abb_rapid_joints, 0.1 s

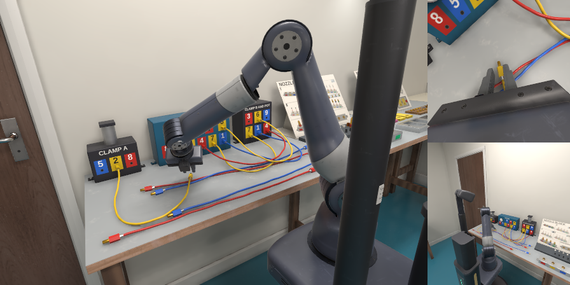R joints -48 29 91 -47 59 101, 471 252 43, 57 -30 -77, -47 -88 0, 21. Torso joints 343. Base. Camera -254 509 398, 85 -42 -33, -47 -88 -7
MoveAbsJ [-48.2,29.1,91.2,-46.8,58.6,101.0], vmax, fine, tool0;
g_MoveTo 20.6;
Set_torso [342.9];
Set_base [0.0,0.0,0.0];

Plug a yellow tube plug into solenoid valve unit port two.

MoveAbsJ [-48.2,30.5,92.2,-48.1,57.0,103.7], vmax, fine, tool0;
